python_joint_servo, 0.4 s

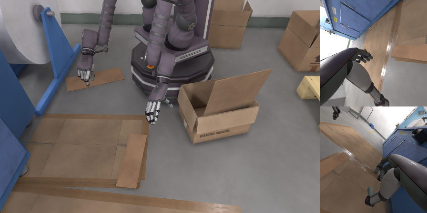R joints -41 58 -24 105 -51 -30 28, 638 133 342, 17 19 -97, 55 80 25, 27, tips 15 12 122, 15 72 122, 6 35 80, -9 32 71, -22 32 63. L joints 1 24 -31 127 30 -25 -58, 433 518 329, -8 40 -91, -97 -24 -2, 114, tips 15 30 134, 21 -116 137, 4 -116 137, -12 -117 133, -29 -117 114. Torso joints 8. Camera 822 1099 1081, -39 -59 -71, -84 55 0
right.servo_j([-0.721, 1.006, -0.426, 1.840, -0.887, -0.529, 0.493])
right.gripper.move(0.027)
right.move_thumb(0.015, 0.012, 0.122)
right.move_index(0.015, 0.072, 0.122)
right.move_middle(0.006, 0.035, 0.080)
right.move_ring(-0.009, 0.032, 0.071)
right.move_little(-0.022, 0.032, 0.063)
left.servo_j([0.022, 0.412, -0.548, 2.210, 0.522, -0.428, -1.020])
left.gripper.move(0.114)
left.move_thumb(0.015, 0.030, 0.134)
left.move_index(0.021, -0.116, 0.137)
left.move_middle(0.004, -0.116, 0.137)
left.move_ring(-0.012, -0.117, 0.133)
left.move_little(-0.029, -0.117, 0.114)
torso.move(0.008)

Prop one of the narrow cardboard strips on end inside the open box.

right.servo_j([-0.719, 1.006, -0.425, 1.840, -0.890, -0.528, 0.495])
right.gripper.move(0.026)
right.move_index(0.015, 0.071, 0.122)
right.move_ring(-0.009, 0.032, 0.070)
right.move_little(-0.022, 0.032, 0.062)
left.servo_j([0.369, 0.639, -0.231, 2.125, -0.047, -0.538, -0.797])
left.move_thumb(0.016, 0.031, 0.134)
left.move_ring(-0.012, -0.117, 0.132)
left.move_little(-0.028, -0.117, 0.115)
